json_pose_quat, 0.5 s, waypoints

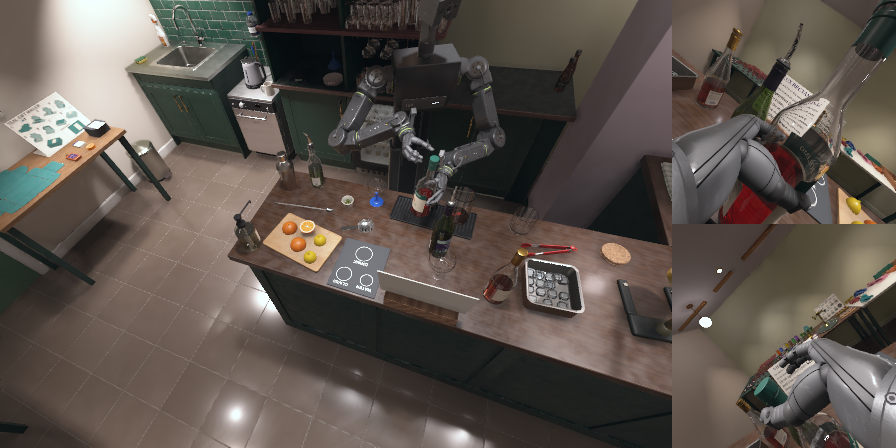R 553 -75 389, 70 71 -9, 71 -70 4, 55, tips 13 6 104, 20 74 105, 5 73 105, -9 34 55, -18 33 50. L 586 -67 214, 28 -92 -26, -95 -31 6, 71, tips 12 3 104, 17 -85 105, 3 -75 106, -11 -76 103, -23 -79 90. Base. Camera 1430 -316 1141, -61 -8 -79, 0 99 -10
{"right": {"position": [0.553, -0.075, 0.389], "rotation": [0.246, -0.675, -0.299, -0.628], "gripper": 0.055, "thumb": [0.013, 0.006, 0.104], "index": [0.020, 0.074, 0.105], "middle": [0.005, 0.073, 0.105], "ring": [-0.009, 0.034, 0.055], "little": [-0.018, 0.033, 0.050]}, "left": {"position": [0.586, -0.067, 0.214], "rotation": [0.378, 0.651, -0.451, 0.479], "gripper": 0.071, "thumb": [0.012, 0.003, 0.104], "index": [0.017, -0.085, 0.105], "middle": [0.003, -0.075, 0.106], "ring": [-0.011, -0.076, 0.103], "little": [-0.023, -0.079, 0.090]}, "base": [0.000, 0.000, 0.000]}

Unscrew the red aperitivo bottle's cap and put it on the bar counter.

{"right": {"position": [0.552, -0.075, 0.390], "thumb": [0.013, 0.005, 0.104], "index": [0.020, 0.073, 0.105], "middle": [0.005, 0.074, 0.105], "ring": [-0.009, 0.034, 0.056], "little": [-0.018, 0.033, 0.049]}, "left": {"position": [0.585, -0.066, 0.216], "rotation": [0.378, 0.652, -0.452, 0.478], "gripper": 0.056, "thumb": [0.018, -0.053, 0.094], "index": [0.016, -0.050, 0.106], "middle": [0.004, -0.056, 0.102], "ring": [-0.010, -0.065, 0.103]}}
